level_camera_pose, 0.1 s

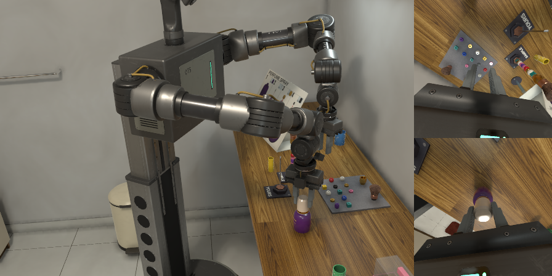R 262 795 1108, 0 100 0, 84 0 -54, 37. L 373 704 1295, 0 100 0, -55 0 84, 28. Base. Camera 907, -3 44 90, 100 7 0
R565699527500600500584500446037 L593676574500600500445500584028 B500500500

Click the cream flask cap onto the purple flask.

R565701527500600500584500446022
